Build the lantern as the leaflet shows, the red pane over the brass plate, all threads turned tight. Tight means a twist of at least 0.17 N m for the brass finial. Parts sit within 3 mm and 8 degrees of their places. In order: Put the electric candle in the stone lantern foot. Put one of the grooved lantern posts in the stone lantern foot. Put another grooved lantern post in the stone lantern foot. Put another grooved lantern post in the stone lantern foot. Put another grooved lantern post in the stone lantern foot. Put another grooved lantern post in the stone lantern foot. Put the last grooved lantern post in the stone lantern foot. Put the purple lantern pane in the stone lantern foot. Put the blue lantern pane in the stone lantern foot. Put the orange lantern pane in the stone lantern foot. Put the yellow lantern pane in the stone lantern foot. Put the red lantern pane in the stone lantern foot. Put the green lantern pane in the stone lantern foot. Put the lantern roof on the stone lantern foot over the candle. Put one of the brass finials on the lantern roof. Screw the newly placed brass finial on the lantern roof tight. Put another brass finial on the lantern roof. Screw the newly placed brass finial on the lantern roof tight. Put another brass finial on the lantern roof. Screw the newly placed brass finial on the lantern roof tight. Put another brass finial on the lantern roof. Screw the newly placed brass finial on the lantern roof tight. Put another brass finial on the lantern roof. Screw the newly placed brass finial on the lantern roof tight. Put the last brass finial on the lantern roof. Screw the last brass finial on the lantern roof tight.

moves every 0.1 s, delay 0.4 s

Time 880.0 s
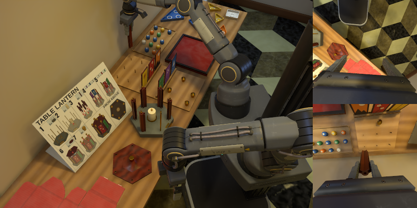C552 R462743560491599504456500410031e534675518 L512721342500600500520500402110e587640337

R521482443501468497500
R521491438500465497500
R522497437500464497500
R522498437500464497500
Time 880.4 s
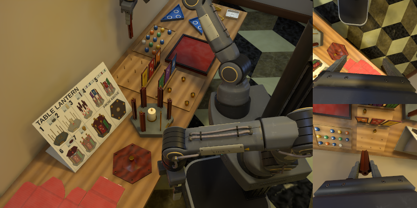C552 R465722552491600503473501404031e539664512 L512721342500600500520500402110e587640337

R522498438499465498500
R521498436498464498500
R522498437498464498500
R522498437499464498500
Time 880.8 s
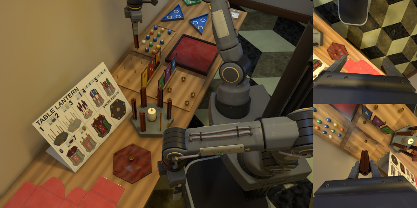C552 R475718523495600501529503404031e552650504 L512721342500600500520500402110e587640337

R521498439499466499500
R521499438498465499500
R522498437497464499500
R521498438497465499500e498500499
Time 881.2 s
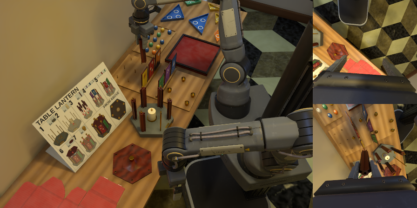C552 R484717497498600498574500433031e561644499 L512721342500600500520500402110e587640337

R521498439497465500500e493502500
R522498438497464500500
R521498439497465500500
R520500443496468501500
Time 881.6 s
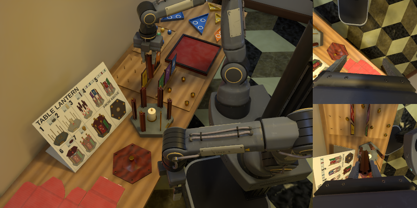C552 R491717473501600495596498473031e565642496 L512721342500600500520500402110e587640337

R515506457497476501500
R510512472498484500500
R505513487498492500500
R502511497
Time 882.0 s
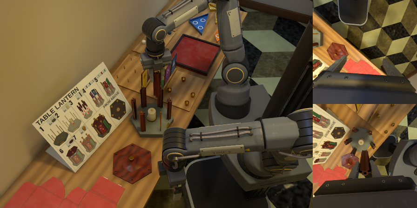C552 R500716447504600493597498525031e561643495 L512721342500600500520500402110e587640337

R501507500
R501506501
R501505500
R501504501
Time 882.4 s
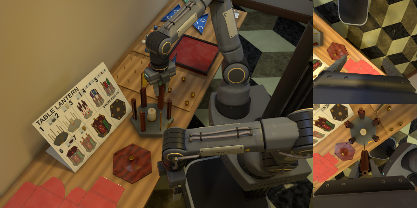C552 R504720433506599491587500550031e554644494 L512722341500600500520500402110e587640337

R501502500
R501501500
hold
hold
